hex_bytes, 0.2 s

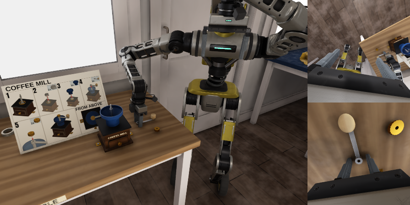R -81 624 860, -4 100 -3, 46 0 -89, 42. L 227 195 656, 0 100 0, -97 0 24, 110. Base. Camera 637, 0 50 86, 100 0 0

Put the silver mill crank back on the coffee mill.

800800800800800800FEF800800800800800800000800800800
